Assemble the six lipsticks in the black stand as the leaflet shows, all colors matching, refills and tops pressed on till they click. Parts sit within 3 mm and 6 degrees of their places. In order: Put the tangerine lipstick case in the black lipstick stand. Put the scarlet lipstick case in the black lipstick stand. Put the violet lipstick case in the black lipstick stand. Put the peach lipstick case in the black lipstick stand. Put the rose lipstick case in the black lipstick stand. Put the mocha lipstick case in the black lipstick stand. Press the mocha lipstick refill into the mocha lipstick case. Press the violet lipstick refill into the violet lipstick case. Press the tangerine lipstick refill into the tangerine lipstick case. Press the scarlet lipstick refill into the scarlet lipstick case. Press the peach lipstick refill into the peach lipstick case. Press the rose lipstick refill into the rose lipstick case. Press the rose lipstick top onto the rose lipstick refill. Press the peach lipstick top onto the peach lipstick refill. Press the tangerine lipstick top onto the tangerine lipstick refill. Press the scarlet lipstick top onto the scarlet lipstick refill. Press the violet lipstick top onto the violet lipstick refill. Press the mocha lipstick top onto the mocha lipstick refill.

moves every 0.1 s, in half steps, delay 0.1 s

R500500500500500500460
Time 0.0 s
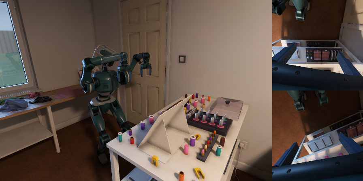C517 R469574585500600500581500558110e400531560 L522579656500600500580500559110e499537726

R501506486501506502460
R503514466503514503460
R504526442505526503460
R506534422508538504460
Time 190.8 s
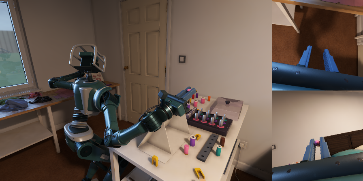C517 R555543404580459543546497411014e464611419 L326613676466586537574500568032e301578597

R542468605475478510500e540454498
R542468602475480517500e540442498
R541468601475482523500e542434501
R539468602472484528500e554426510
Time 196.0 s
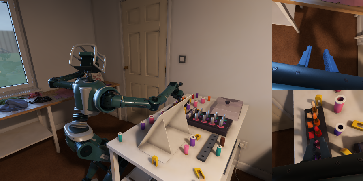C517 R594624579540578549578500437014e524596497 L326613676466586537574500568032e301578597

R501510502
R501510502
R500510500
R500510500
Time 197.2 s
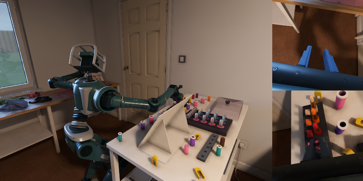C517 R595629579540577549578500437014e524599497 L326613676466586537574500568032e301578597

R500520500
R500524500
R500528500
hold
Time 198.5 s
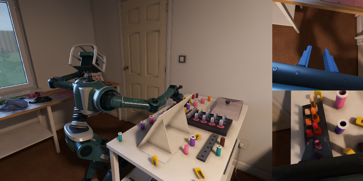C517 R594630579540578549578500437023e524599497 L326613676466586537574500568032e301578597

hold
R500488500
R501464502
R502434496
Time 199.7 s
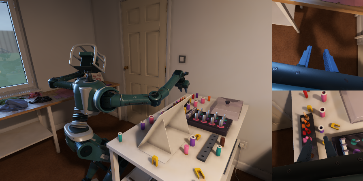C517 R598595556539580546577500436033e525584488 L326614676466586537574500568032e301578597

R517448401
R517448401497504500500
R516448399497504500500
R513446399497504500500
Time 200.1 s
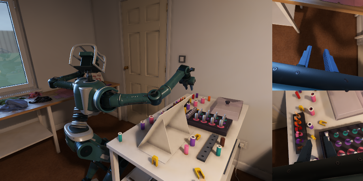C517 R601586537539581544575500434033e524579479 L326614676466586537574500568032e301578597

R513444402497504497500
R512442400497504497500
R508442403497506497500
R506442402499506496500
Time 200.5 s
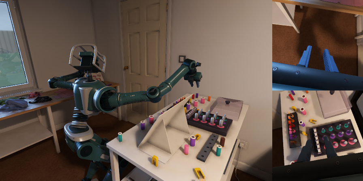C517 R604572513542581542573498432033e523572473 L326613676466586537574500568032e301578597

R503442405501506494500
R500442402502506493500
R494444401502506490500
R490446400502506490500
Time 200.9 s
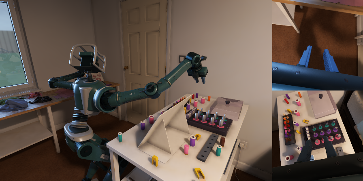C517 R604560493547578541570495429033e520564469 L326614676466586537574500568032e301578597

R483450400505504491500
R477454400508504488500
R472460399511504486500
R466466398514504486500
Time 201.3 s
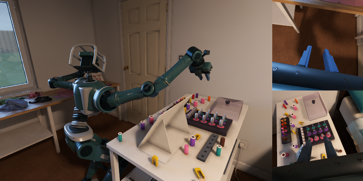C517 R600550472554572543567493426033e515559461 L326614676466586537574500568032e301578597

R460474401514504486500
R455482400516504485500
R453490401519502485500
R449496402519500485500
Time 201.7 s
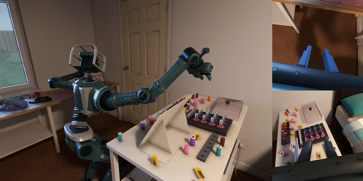C517 R591545451563560549565495424033e510564448 L326614676466586537574500568032e301578597

R446502405519500485500
R443512407519502485500
R442522410518500488500
R442536416517498489500
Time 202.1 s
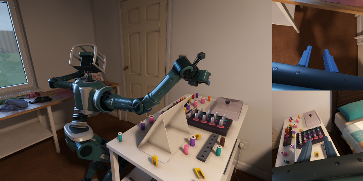C517 R579547431569546556563498423033e502573436 L326614676466586537574500568032e301578597

R442550423515498490500
R446566433512498493500
R452584451507494496500e440564461
R460598470503492503500
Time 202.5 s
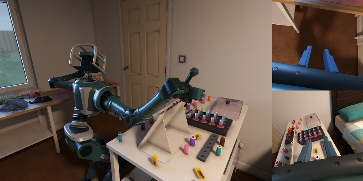C517 R567558416571536561565501424033e491585426 L326613676466586537574500568032e301578597

R474608490496492508500
R482614507490490510500
R491614518487490513500e464550493
R497614525486490514500e473544499
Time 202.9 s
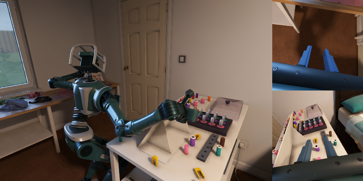C517 R562581415565542564570502428033e479598420 L326614676466586537574500568032e301578597

R502612532483490514500e477538501
R503612536481490515500e477532501
R505612537481490515500e480526501
R508608538481490515500e487522503
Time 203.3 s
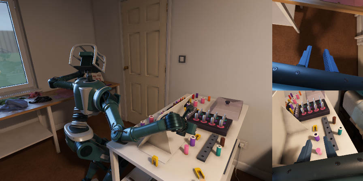C517 R562602421556554563574502432033e474606420 L326614676466586537574500568032e301578597

R511600535482492512500e493518504
R507586528486494509500
R504566517491496505500
R501544507
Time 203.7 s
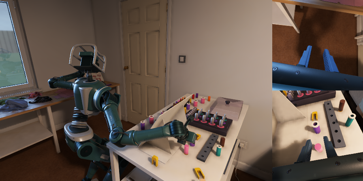C517 R564625429547566558578500437033e472611421 L326613676466586537574500568032e301578597

R501520502498500501500
hold
hold
hold
R498506504
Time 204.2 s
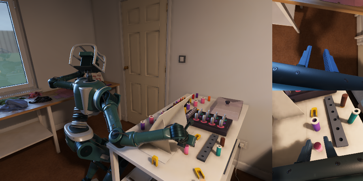C517 R564629430546567558578500438033e471611421 L326614676466586537574500568032e301578597

R494512508
R495514507
R497514503
R500522500
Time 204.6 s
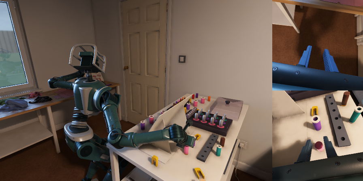C517 R563631431546567558578500437033e469613421 L326613676466586537574500568032e301578597

R500528500e499514506
R500528500
R500524500
R500518500
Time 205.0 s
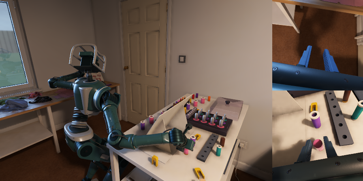C517 R563637431546567558578500438033e469615422 L326613676466586537574500568032e301578597

R500512500
hold
hold
hold
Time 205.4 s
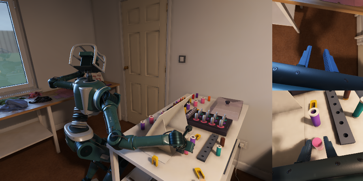C517 R563639431546567558578500438033e468616422 L326614676466586537574500568032e301578597

R500500500500500500480
hold
hold
hold
hold
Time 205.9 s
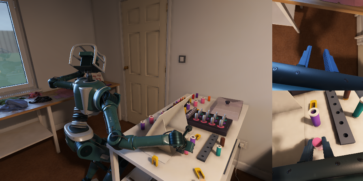C517 R563639431546567558578500438023e468616422 L326613676466586537574500568032e301578597

hold
R500486497
R501460494502502499500
R501430492505504496500e506486495
R500408487508506494500e509484495
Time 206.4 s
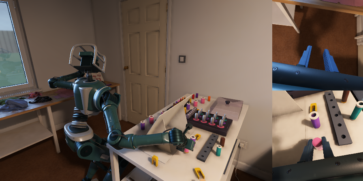C517 R563635430547567558578500437023e469614422 L326613676466586537574500568032e301578597

R500394482508506491500e513476494
R502388480510508490500e516472495
R505386481511508491500e523468497
R506384482511508491500e527466498
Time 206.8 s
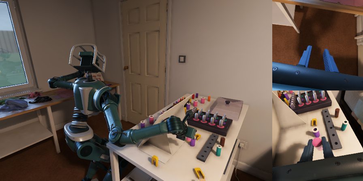C517 R563611426554560559574500433023e471610420 L326613676466586537574500568032e301578597

R507384484508508491500e531462500
R508386488508508491500e534460503
R511384491508508491500e536456507
R513386494507508489500e543450509
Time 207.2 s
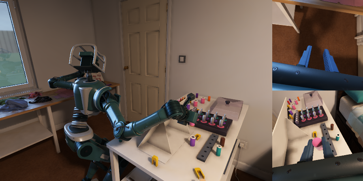C517 R565590423560553560570500429023e478602420 L326613676466586537574500568032e301578597

R517386502505508491500e550444514
R522388511505508493500e555442523
R527394524505506496500
R536400538500504497500
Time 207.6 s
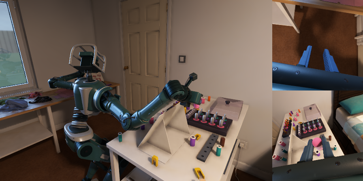C517 R569563423567546558566499425023e488590424 L326614676466586537574500568032e301578597

R541414554497504500500
R548430572495502504500
R551450582494500508500
R553468591492498509500
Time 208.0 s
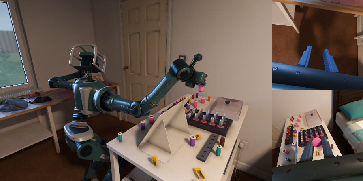C517 R577547433568547556565498424023e500577433 L326614676466586537574500568032e301578597

R550484596490498510500
R548496600489498512500
R547504601489498512500
R544512601489498512500
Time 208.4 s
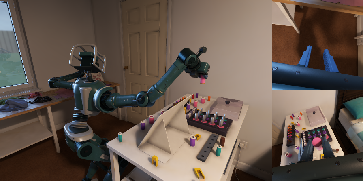C517 R589543456562558553566499425023e508568444 L326613676466586537574500568032e301578597

R538520601489498512500
R534524602489498512500
R528528604489500512500
R523532605490500510500e519496539
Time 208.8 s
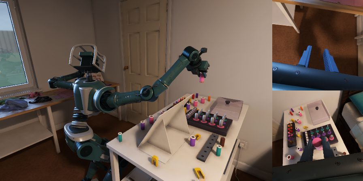C517 R597547477556567549567498426023e514564454 L326613676466586537574500568032e301578597

R517536603492502509500
R508538602492504506500
R501542602494506505500
R497544603495508504500
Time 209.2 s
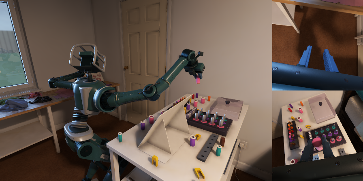C517 R600555499553573543566497425023e517565462 L326614676466586537574500568032e301577597

R491548600497508503500
R487550598498506501500
R486550597500506500500
R486550597502506499500
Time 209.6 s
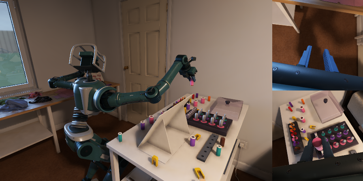C517 R598565520554575538561496421023e520570466 L326613676466586537574500568032e301578597

R486552599503506497500
R488552600503504497500
R490552598503502497500
R492554597506500498500
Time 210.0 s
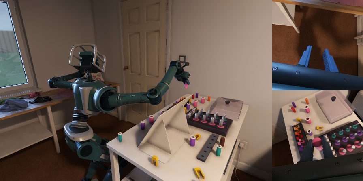C517 R596576541557573537558496419023e523574472 L326613676466586537574500568032e301577597

R494558598507500496500
R496560596506500495500
R496562593505500496500
R497568588506498498500
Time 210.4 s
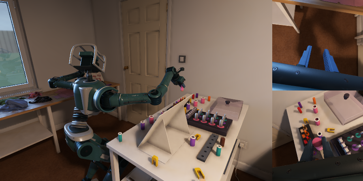C517 R595588562559570540558498419023e525579482 L326613676466586537574500568032e301577597

R498576577507498496500
R501582561
R500576541503498497500
R499562521
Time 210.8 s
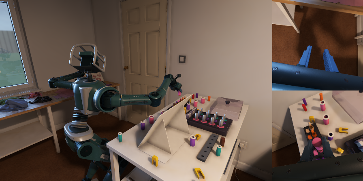C517 R595604577559568543559500419023e525586491 L326613676466586537574500568032e301577597

R499540506502500499500
R498518501
hold
hold
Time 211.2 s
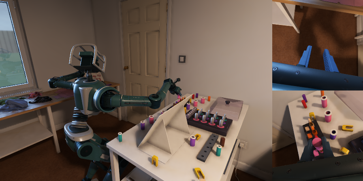C517 R595611578560567544559500419023e525590491 L326613676466586537574500568032e301577597

hold
R503512500 Le500508500
R504524502
R501534502
R498532501
